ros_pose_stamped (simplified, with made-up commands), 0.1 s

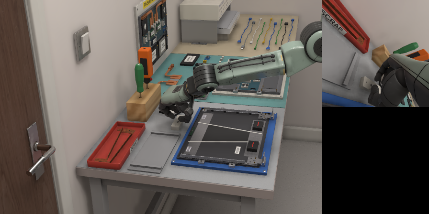R 650 -258 12, -17 -37 -91, 75 -65 13, 4, tips 23 40 129, 24 73 131, 8 52 90, -13 49 79. Base. Camera 883 1237 753, -11 -90 -42, -99 14 -5
pose: {position: {x: 0.6505, y: -0.2578, z: 0.0123}, orientation: {x: 0.895, y: 0.394, z: -0.155, w: 0.139}}
gripper: {position: 0.0037}
thumb: {thumb_x: 0.0226, thumb_y: 0.0397, thumb_z: 0.1290}
index: {index_x: 0.0243, index_y: 0.0726, index_z: 0.1308}
middle: {middle_x: 0.0080, middle_y: 0.0524, middle_z: 0.0897}
ring: {ring_x: -0.0134, ring_y: 0.0486, ring_z: 0.0794}
base: {forward: 0.0000, left: 0.0000, turn_left: 0.000}

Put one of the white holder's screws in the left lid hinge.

pose: {position: {x: 0.6499, y: -0.2566, z: 0.0052}, orientation: {x: 0.895, y: 0.394, z: -0.155, w: 0.139}}
gripper: {position: 0.0035}
thumb: {thumb_x: 0.0224, thumb_y: 0.0401, thumb_z: 0.1286}
index: {index_x: 0.0242, index_y: 0.0728, index_z: 0.1309}
middle: {middle_x: 0.0080, middle_y: 0.0524, middle_z: 0.0893}
ring: {ring_x: -0.0134, ring_y: 0.0482, ring_z: 0.0796}
base: {forward: -0.0002, left: 0.0000, turn_left: 0.000}
